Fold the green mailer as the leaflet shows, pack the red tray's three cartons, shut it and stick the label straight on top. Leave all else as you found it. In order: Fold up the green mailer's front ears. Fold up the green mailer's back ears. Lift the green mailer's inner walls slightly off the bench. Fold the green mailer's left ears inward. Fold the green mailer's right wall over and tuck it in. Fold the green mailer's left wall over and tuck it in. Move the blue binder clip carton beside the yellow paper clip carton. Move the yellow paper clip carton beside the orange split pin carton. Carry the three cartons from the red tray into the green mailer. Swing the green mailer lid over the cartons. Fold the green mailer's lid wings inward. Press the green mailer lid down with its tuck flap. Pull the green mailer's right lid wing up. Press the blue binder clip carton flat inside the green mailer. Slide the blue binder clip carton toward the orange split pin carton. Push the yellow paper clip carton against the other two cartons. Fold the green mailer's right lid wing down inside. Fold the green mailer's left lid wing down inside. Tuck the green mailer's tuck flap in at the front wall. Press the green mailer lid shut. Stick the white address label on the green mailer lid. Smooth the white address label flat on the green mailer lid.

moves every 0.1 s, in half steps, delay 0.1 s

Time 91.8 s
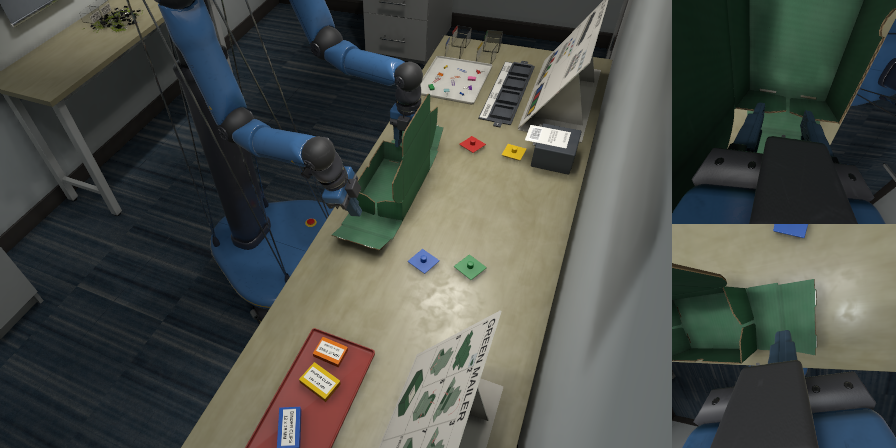C547 R492750490530594515460527412000e420707537 L532757567501600499411502546053e477701626

R484566453508504499500
R492566478
R501554496
R502534501
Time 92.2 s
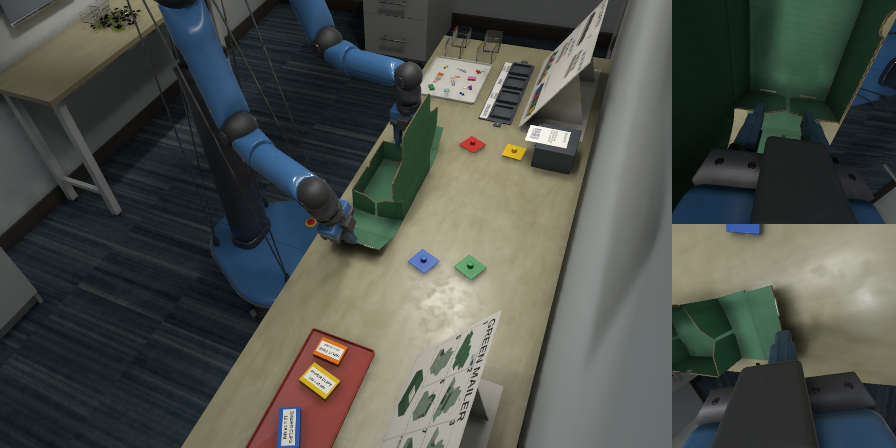C547 R489762482530593521457533416000e421705532 L532757567501600499411502546053e477701626

R502516501500500500500
hold
hold
hold
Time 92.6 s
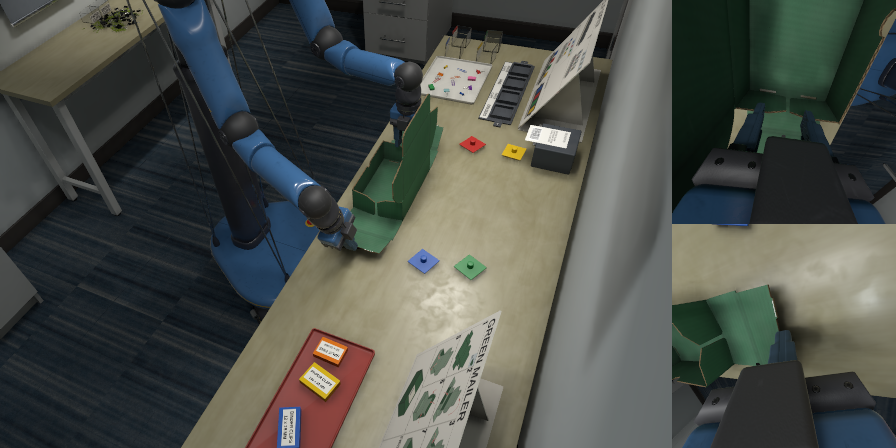C547 R489766482530593521457533416000e421705532 L532757567501600499411502546053e477701626

hold
hold
R504502501
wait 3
R498502490
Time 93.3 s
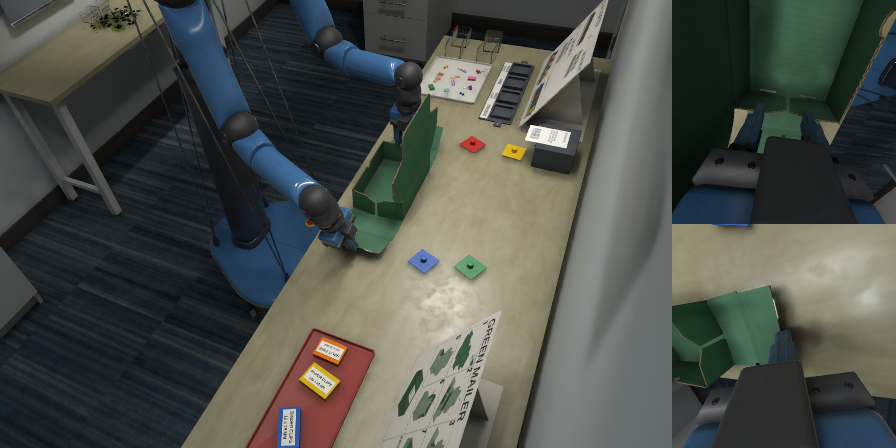C547 R489767482530593521457533416000e422705532 L532757567501600499411502546053e477701626

R495504481
R501512486500496500500
R510520498500494500500
R512518502
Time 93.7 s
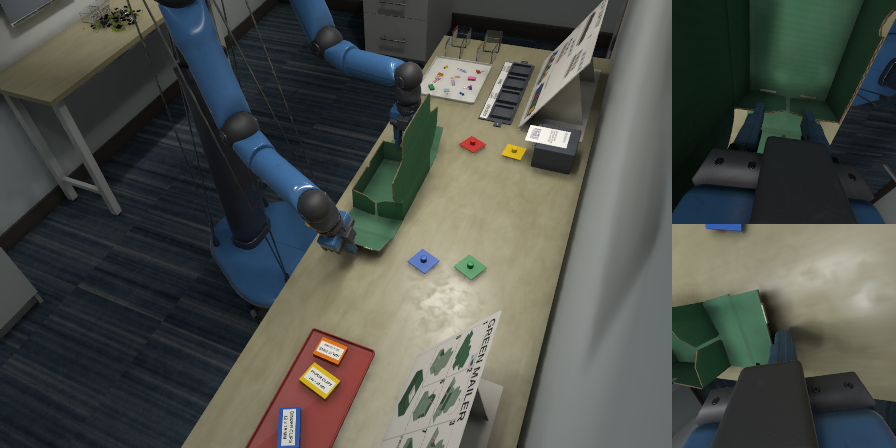C547 R489769479530593521458533415000e423703529 L532757567501600499411502546053e477701626

R508512499500498500500
hold
R503502500
R502500501
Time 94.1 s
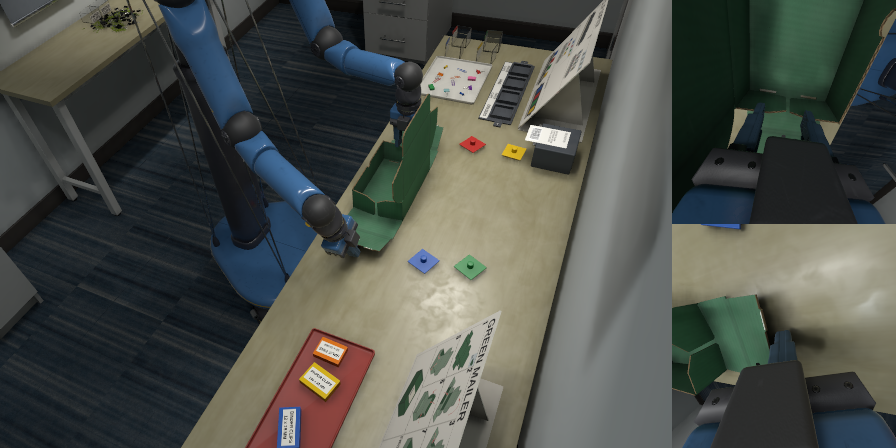C547 R490771480530593522459533415000e424703528 L532757567501600499411502546053e477701626

hold
R503498503500500500524
R511488512504500498500
R519474521509500495540
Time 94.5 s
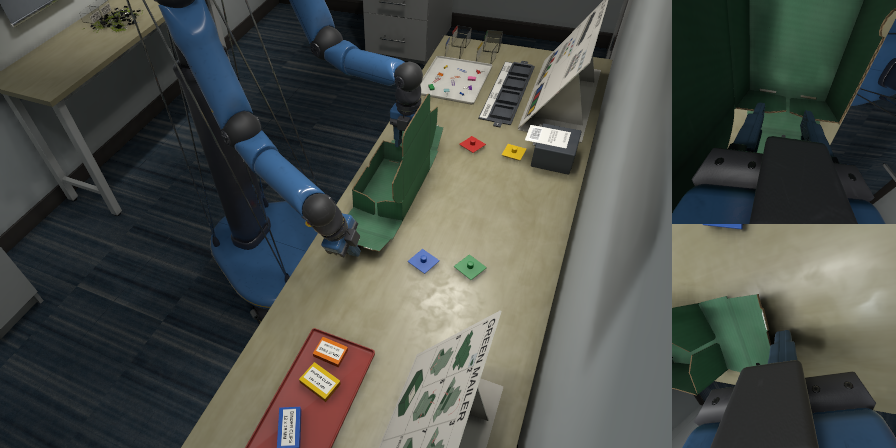C547 R491769481530592523459534415000e424703529 L532757567501600499411502546053e477701626

R527452527515500489540
R533434535521502484540
R540432546525504479540
R546440554529506477540 L497518503
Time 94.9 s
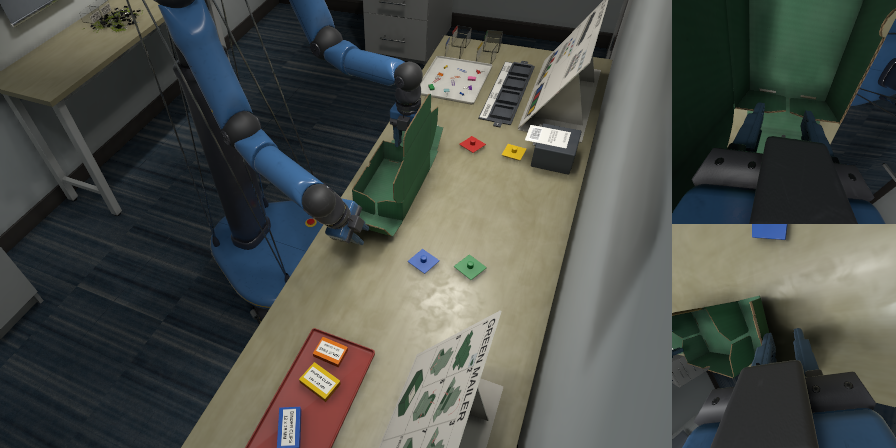C547 R497756488541584535463550422044e423704530 L532756567501600499411502546053e477701626

R541466557533506475527
R535490555535506477500
R536504553531506479500
R541506554527506480496
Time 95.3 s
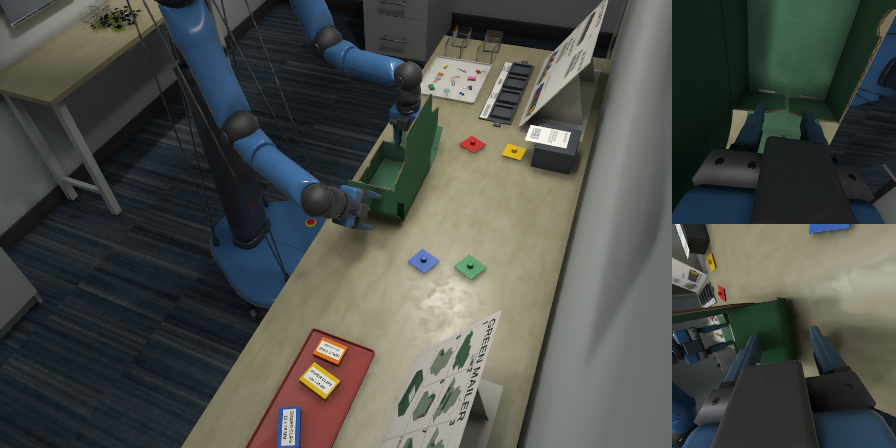C547 R505752501556565551471573439071e422705532 L532757567501600499411502546052e477701626

R540504559514506486500
R540504559499508494492
R533508548483508502500
R525514536470508509490
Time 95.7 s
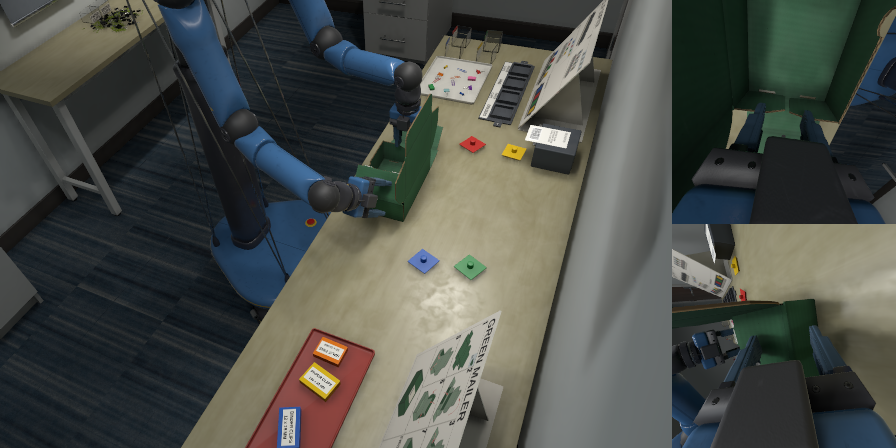C547 R513753513562561549472576441063e420708540 L532757567501600499411502546051e477701626

R517522530456508513500
R514524524446506515491
R508524512440506516500
R505522507440506516485
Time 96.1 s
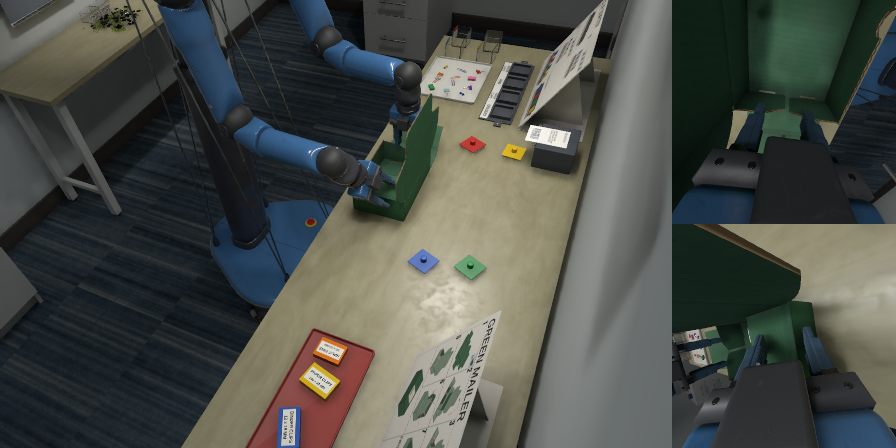C547 R515756517557580517462544419052e415711550 L532757567501600499411502546052e477701626

R501528498440506510500
R502528494442506504493
R499526492453502503500
R498524490466500503490
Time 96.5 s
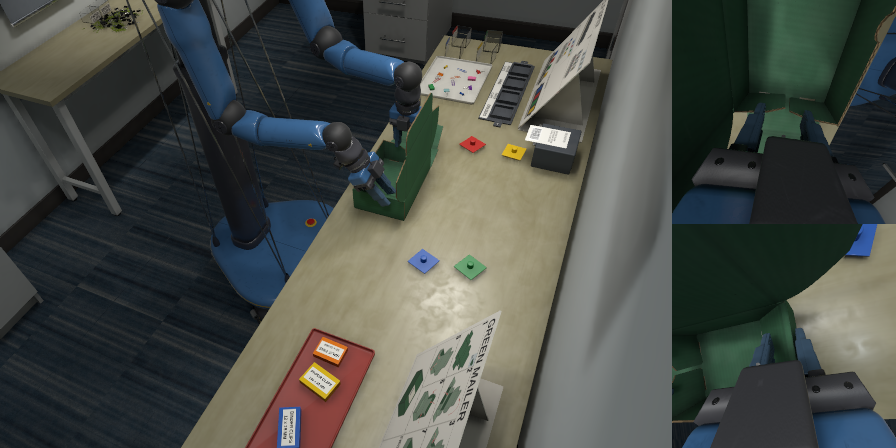C547 R515760517554582479457505410033e409712557 L532757567501600498411502546052e477701626

R496520486476500507490
R496518489485500509490
R496514489492500506490
R497512487496502505490
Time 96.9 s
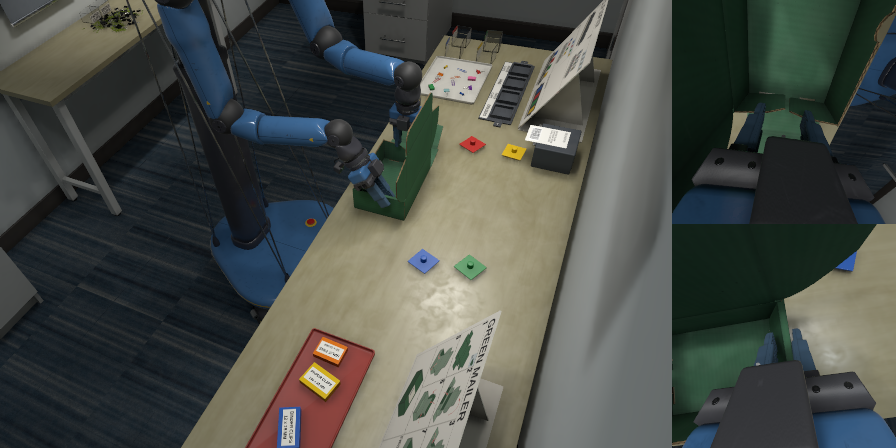C547 R514761515552580470458493410025e408712558 L532757567501600498411502546052e477701626

R497510487503502503500
R496508489508502499500
R498506490510502498490
R499504492511502499490
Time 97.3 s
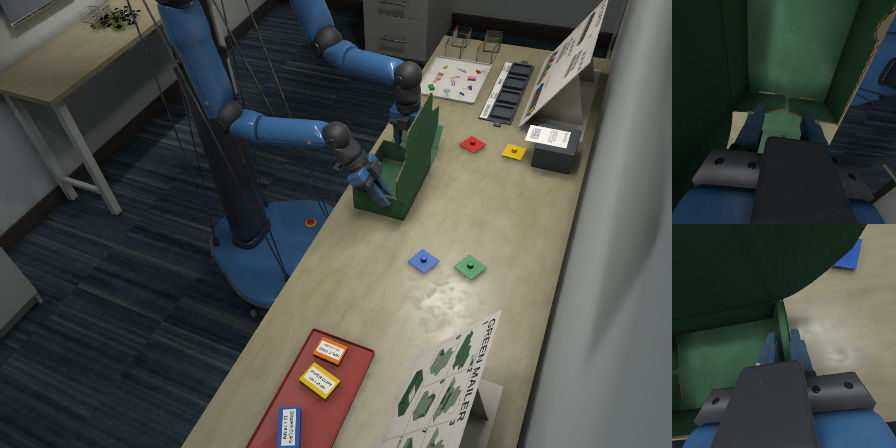C547 R514761515555580476458502409018e407712558 L532757567501600499411502546052e477702626

R499502494511502499491
R499500494508502499492
R498502493503502500493
R499500494499502502493
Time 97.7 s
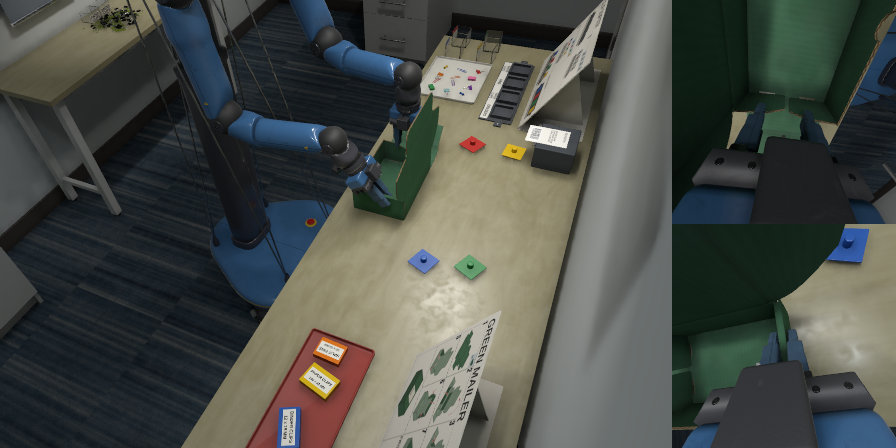C547 R514761515557580482458509410014e407712557 L532757567501600499411502546051e477702626

R501500496499502502493
hold
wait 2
R501500493495502503510
R500500490489502507500
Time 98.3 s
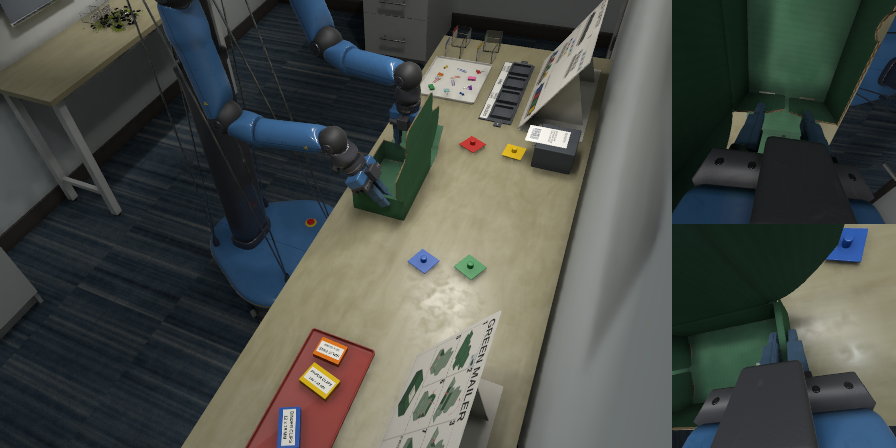C547 R514761515557580481458509410014e407712557 L532757567501600499411502546052e477702626

R500506490488500508500
R499514489488500508500
R497526487485502509500
R498534490485502509491
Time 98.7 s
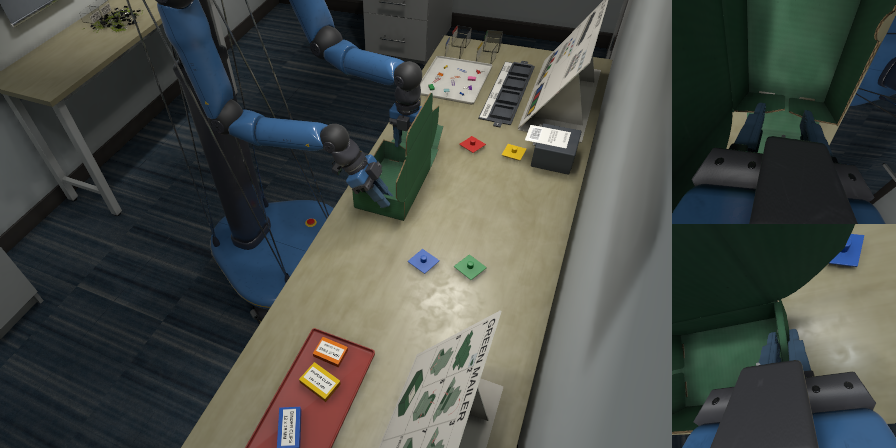C547 R514761514555580477458502409024e408712557 L532757567501600499411502546052e477701626

R496534489488502508500
R495532488491502508475
R496528486
R498528490498502506500
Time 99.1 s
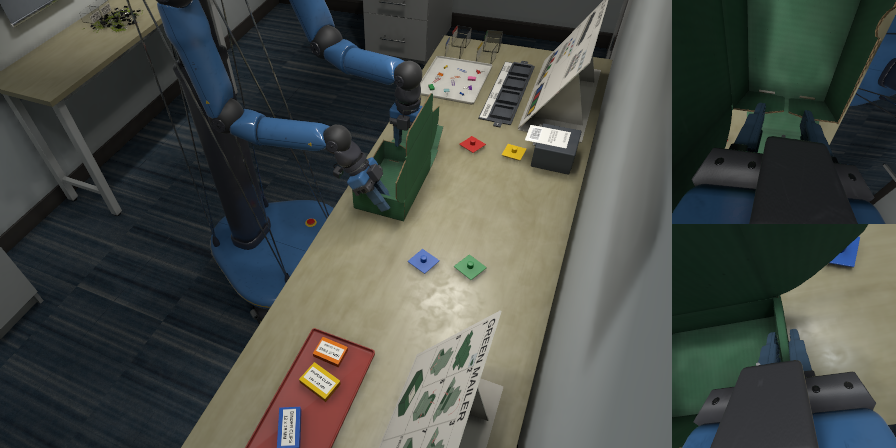C547 R514764514553580471458495410014e408712557 L532756568501600499411502546052e477701625

R499528494506502502500
R501530496510502500500
R498532493501502506500
R496538489490502510509
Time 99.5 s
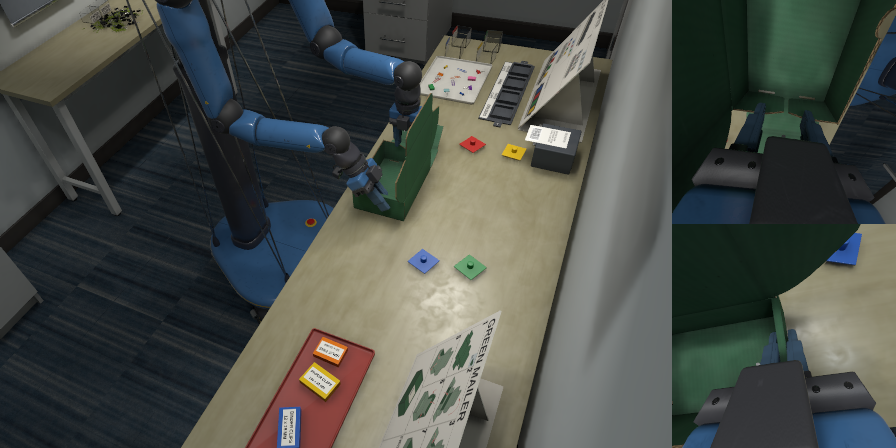C547 R514764514554580474458499409013e408712557 L532757568502600499411502546052e477701626

R496542486488502511500
R496548486490502510500
R496548486492502506505
R497536487
